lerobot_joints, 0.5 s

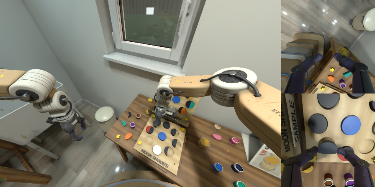R joints 90 2 -116 70 -66 8 8, 424 -109 58, -1 0 -100, -88 48 1, 44, tips 0 -31 146, 0 30 147. L joints 110 47 -119 127 -71 2 -5, 309 302 146, 0 0 -100, 99 13 0, 27, tips 0 22 146, 0 -21 147. Torso joints 566. Base. Camera 102 3 620, 72 0 -69, 1 -100 0
{"right_j1.pos": 89.6, "right_j2.pos": 1.7, "right_j3.pos": -115.7, "right_j4.pos": 69.7, "right_j5.pos": -65.6, "right_j6.pos": 8.1, "right_j7.pos": 8.3, "right_grip.pos": 35, "right_thumb_x.pos": 0.0, "right_thumb_y.pos": -31.4, "right_thumb_z.pos": 146.2, "right_index_x.pos": 0.0, "right_index_y.pos": 29.5, "right_index_z.pos": 146.5, "left_j1.pos": 109.8, "left_j2.pos": 46.8, "left_j3.pos": -118.7, "left_j4.pos": 127.3, "left_j5.pos": -70.7, "left_j6.pos": 1.7, "left_j7.pos": -5.1, "left_grip.pos": 21, "left_thumb_x.pos": 0.0, "left_thumb_y.pos": 21.8, "left_thumb_z.pos": 146.3, "left_index_x.pos": 0.0, "left_index_y.pos": -21.3, "left_index_z.pos": 147.2, "t1.pos": 566.4, "forward.pos": 0.0, "left.pos": 0.0, "turn_left.pos": 0.0}

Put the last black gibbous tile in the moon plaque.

{"right_j1.pos": 89.2, "right_j2.pos": 1.1, "right_j3.pos": -116.1, "right_j4.pos": 68.4, "right_j5.pos": -64.9, "right_j6.pos": 7.8, "right_j7.pos": 7.7, "right_grip.pos": 23, "right_thumb_x.pos": 0.0, "right_thumb_y.pos": -21.6, "right_thumb_z.pos": 144.2, "right_index_x.pos": 0.0, "right_index_y.pos": 15.0, "right_index_z.pos": 143.6, "left_j1.pos": 109.8, "left_j2.pos": 46.8, "left_j3.pos": -118.7, "left_j4.pos": 127.3, "left_j5.pos": -70.7, "left_j6.pos": 1.8, "left_j7.pos": -5.2, "left_grip.pos": 21, "left_thumb_x.pos": 0.0, "left_thumb_y.pos": 22.2, "left_thumb_z.pos": 146.3, "left_index_x.pos": 0.0, "left_index_y.pos": -22.3, "left_index_z.pos": 147.8, "t1.pos": 566.4, "forward.pos": 0.2, "left.pos": -0.1, "turn_left.pos": 0.0}
